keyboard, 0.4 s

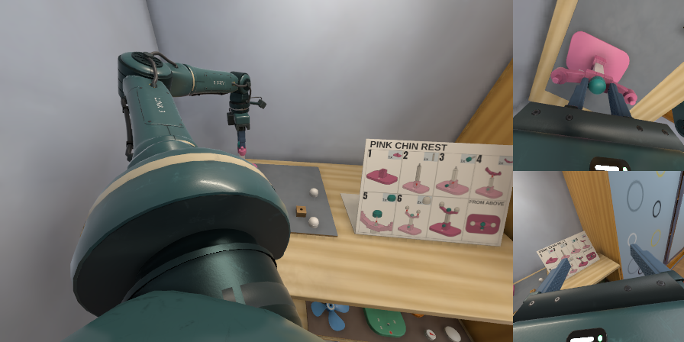R 454 147 -150, 61 7 79, 79 3 -61, 110. L -57 339 645, 0 100 0, 23 0 -97, 37. Base. Head 68 36. Camera 527, 0 59 81, 100 0 0

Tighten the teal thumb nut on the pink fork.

L> s1 q50
